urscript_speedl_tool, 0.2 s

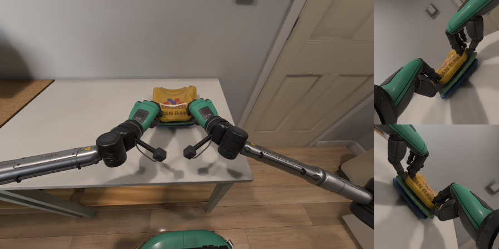R 24 359 365, -16 77 61, -42 -61 67, 5, tips 15 35 124, 22 55 126, 4 55 126, -13 54 122, -29 56 110. L -102 356 353, 7 77 63, -32 62 -72, 6, tips 19 -33 124, 21 -54 127, 4 -54 125, -13 -54 122, -29 -57 110. Base. Camera 421, 1 75 66, 100 -1 0

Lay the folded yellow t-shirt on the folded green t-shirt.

speedl(in_tool([0.010, -0.016, -0.021, 0.00, 0.00, 0.00]), a=5) # right
rq_move(188) # right
set_thumb([-0.002, -0.031, 0.001]) # right
set_index([-0.003, 0.044, -0.004]) # right
set_middle([0.000, 0.032, -0.005]) # right
set_ring([0.000, 0.021, -0.004]) # right
set_little([0.004, 0.014, -0.004]) # right
speedl(in_tool([0.009, 0.016, -0.023, 0.00, 0.00, 0.00]), a=5) # left
rq_move(188) # left
set_thumb([-0.007, 0.031, 0.003]) # left
set_index([0.001, -0.042, 0.000]) # left
set_middle([-0.001, -0.018, -0.004]) # left
set_ring([0.000, -0.017, 0.000]) # left
set_little([0.004, -0.025, -0.001]) # left
set_base([0.000, 0.000, 0.00])
